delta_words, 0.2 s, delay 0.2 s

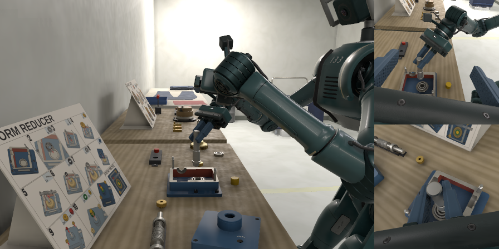R 30 236 972, -58 64 -51, -66 0 75, 19. L 87 77 806, -1 27 96, 99 16 -4, 110. Base. Camera 392, 0 20 98, 100 -1 0

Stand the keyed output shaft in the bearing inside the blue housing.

R right 6 down 10 near 8 tipaway 0 close 19 L right 0 B500500500
